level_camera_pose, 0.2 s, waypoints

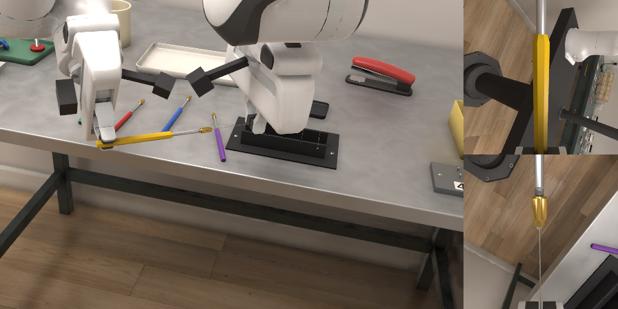R 66 384 665, -6 100 -2, -37 0 93, 3. L -133 382 593, 30 58 -76, 22 -82 -53, 8. Camera 516, 5 56 83, 100 -8 0
R516596416494600498463500593003 L467595398530558424522418447008

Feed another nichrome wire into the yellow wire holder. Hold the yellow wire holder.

R516596416494600498463500593006 L467595398531558424522418447000
